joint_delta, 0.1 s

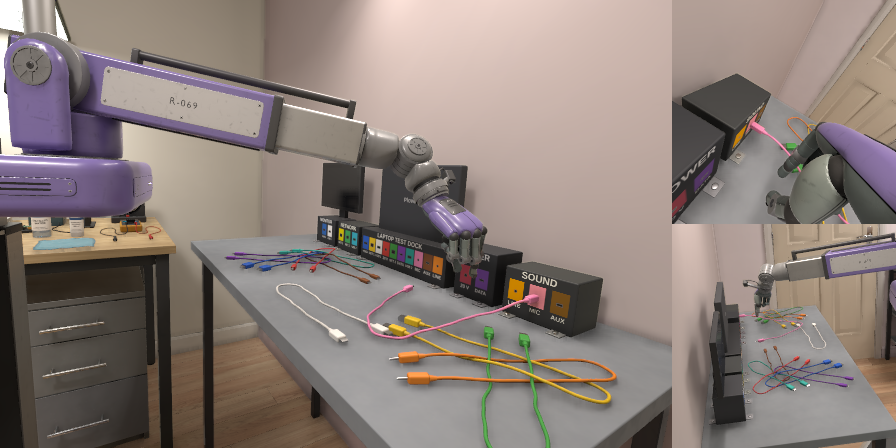R joints 15 81 130 -32 -58 79, 707 -248 88, 19 7 -98, 20 -98 -3, 4, tips 15 31 122, 15 65 123, 6 35 83, -9 31 77, -18 32 69. Torso joints 682. Base. Camera 262 -756 248, 35 93 -14, 94 -34 5

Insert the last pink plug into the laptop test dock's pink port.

R469488463500510514501t500500500i500500500m500501504r500500499l500501502 B500500500
